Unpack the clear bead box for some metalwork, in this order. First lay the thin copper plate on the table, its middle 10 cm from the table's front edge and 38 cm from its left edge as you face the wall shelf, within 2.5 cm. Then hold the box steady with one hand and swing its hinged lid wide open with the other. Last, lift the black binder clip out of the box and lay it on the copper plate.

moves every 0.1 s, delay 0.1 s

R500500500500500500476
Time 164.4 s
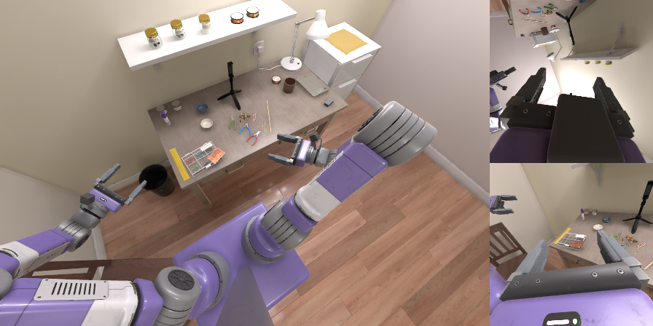C563 R527653346410519540541504591094e569570302 L399649315540519590421458544094e401574232

R496503502500498499500
R489508505501494497500
R482514509502490495500
R476520511502487493500
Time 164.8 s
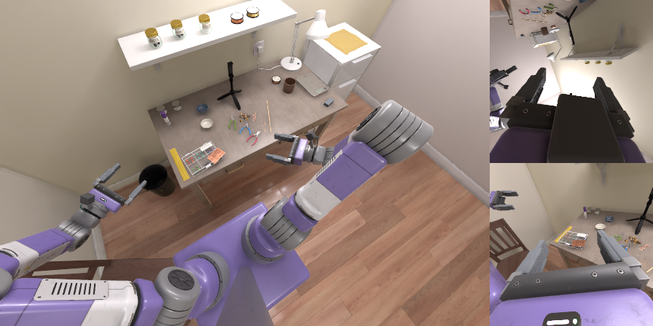C563 R524655348409522535536501593088e569571303 L399649315540519590421458544094e401574232

R473522513502486492500
R472522513503485491500
R472523513503485491500
R472523513502485491500
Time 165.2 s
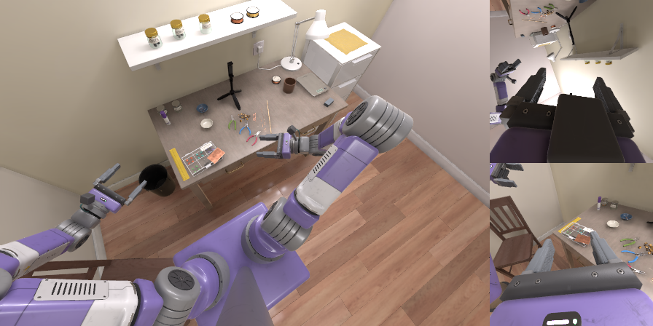C563 R512664353406532515514495599070e569577312 L399649315540519590421458544094e401574232

R473523514502485491500
R473523514503485491500
R473523513503485492500
R473523513502485492500
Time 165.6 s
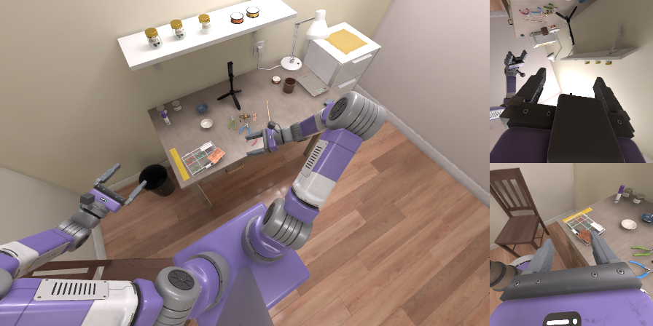C563 R500675359410544495490491599070e565584324 L399649315540519590421458544094e401573232

R474523514502485491500
R474523514503485491500
R474522514503485492500
R475523514503485492500
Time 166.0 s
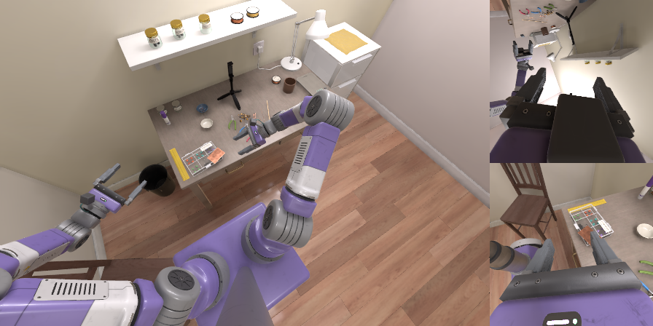C563 R489685365420555476466490593070e555592335 L399649315540519590421458544094e401573232

R475523514503485491500
R474523514503485491500
R474522514503485492500
R475522514502485492500
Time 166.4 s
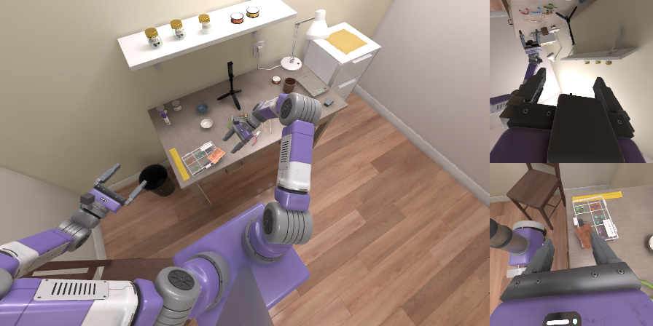C563 R477695372435565462444492582070e540602344 L399649315540519590421458544094e401574232

R476522515502485491500
R476523516503485491500
R475525511503487493500
R476528503503490495500
